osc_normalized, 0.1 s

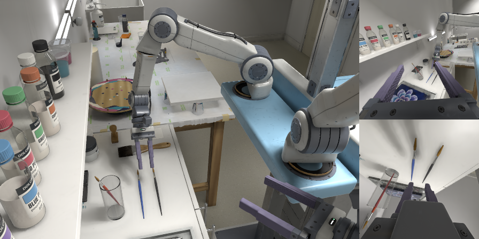R 678 -116 948, 2 69 -73, -99 -9 -11, 30. L 494 327 1263, 58 -81 -7, -81 -57 -12, 80. Camera 716 662 1703, -17 -79 -58, -98 21 0

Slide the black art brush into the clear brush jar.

[-0.030, -0.017, -0.040, 0.006, 0.009, -0.003, 0.26, 0.000, 0.000, 0.000, 0.000, 0.000, 0.000, -1.00]
